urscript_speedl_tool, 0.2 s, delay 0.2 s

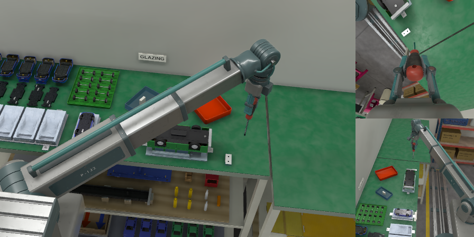R 305 1068 1024, 0 100 0, 59 0 81, 28. Base. Camera 1337, 4 74 67, 100 -5 0

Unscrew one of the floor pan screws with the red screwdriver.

speedl(in_tool([0.083, -0.078, -0.001, 0.00, -0.01, 1.61]), a=5)
rq_move(193)
set_base([0.000, 0.000, 0.00])
